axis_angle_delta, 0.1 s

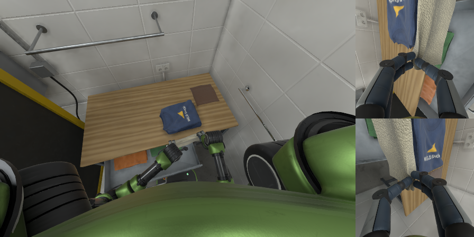R 351 -197 1007, 67 12 -74, 72 14 68, 0, tips 0 -13 143, 12 1 147, -12 3 146. L 314 -2 1005, 70 2 -71, -70 -14 -70, 0, tips 0 9 145, 12 -7 148, -12 -9 146. Base. Head -8 62. Camera 75 0 1807, 47 -7 -88, -14 -99 0

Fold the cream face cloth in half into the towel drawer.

right position: 1.1 -0.6 -0.5; rotation: 0.31 0.95 -0.10 0.6; thumb: 0.0 1.2 -0.5; index: 0.0 -1.1 -0.7; middle: 0.0 -1.1 -0.6
left position: 1.1 -0.5 -0.4; rotation: 0.44 0.88 0.15 0.9; thumb: 0.0 -1.6 -0.8; index: 0.0 1.6 -0.8; middle: 0.0 1.1 -0.5
base: 0.2 -0.1 0.0
head: 0.0 -0.1
